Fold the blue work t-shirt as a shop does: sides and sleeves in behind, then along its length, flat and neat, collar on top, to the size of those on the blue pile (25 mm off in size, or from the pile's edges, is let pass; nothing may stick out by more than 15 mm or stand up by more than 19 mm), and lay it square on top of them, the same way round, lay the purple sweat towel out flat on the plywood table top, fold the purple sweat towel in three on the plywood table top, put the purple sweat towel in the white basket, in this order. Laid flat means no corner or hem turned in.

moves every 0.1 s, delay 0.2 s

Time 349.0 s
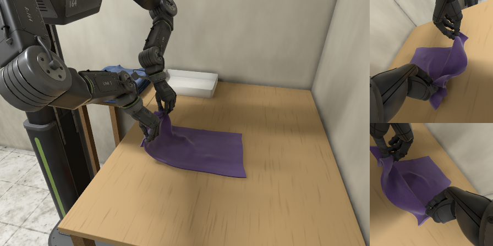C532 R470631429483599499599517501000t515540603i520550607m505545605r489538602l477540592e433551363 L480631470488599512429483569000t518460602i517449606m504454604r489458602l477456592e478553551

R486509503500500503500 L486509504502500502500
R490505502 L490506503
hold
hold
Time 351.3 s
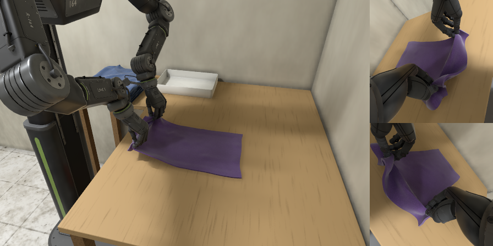C532 R459637431475597499597525502000t515540603i520550607m505545605r489538602l477540592e430555365 L470637473482597518430475567000t518460602i517449606m504454604r489458602l477456592e474557549

R495509501500500504500 L495510501503500503500
R497510501500500504500 L497511500503500503500
R498512500500500504500 L498511500503500503500
R499512500500500504500 L500512500503500503500e504502491
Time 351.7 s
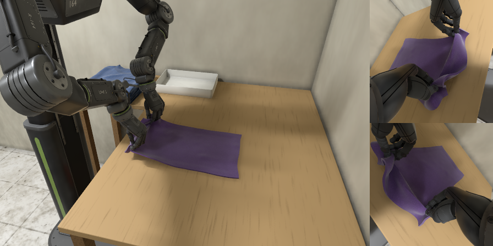C532 R457640432471596500596529502000t515540603i520550607m505545605r489538602l477540592e431556366 L468640473479595521431470566000t518460602i517449606m504454604r489458602l477456592e474559548

R501512500 L500512500501500501500e502502493
R501511500500500500500 L501511500
R502510499500500497500 L501510500498500498500
R502509499500500495500 L502509500497500497500
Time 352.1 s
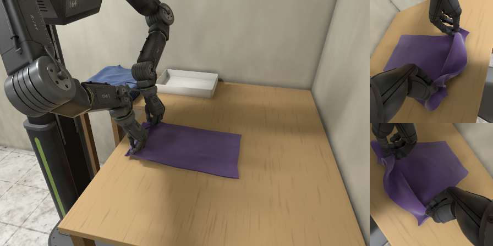C532 R457644432467594500594533502000t515540603i520550607m505545605r489538602l477540592e432557368 L468644473476594523432467566000t518460602i517449606m504454604r489458602l477456592e475560545

R502508499500500495500 L503508500497500497500
R503507499500500496500 L504507500497500497500
R503507499500500496500 L504506500497500497500
R504506499500500496500 L504505500498500497500
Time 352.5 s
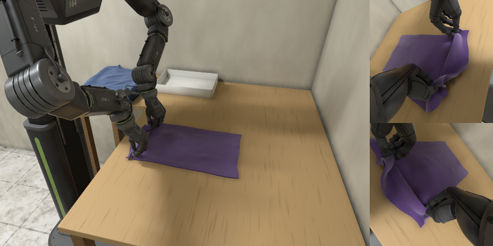C532 R458647432471596500596529502000t515540603i520550607m505545605r489538602l477540592e431559369 L469647473479596520431471567000t518460602i517448606m504454604r489458602l477456592e473561545

R503504500 L503505500498500497500
R503503499500500497500 L503504500
hold
hold
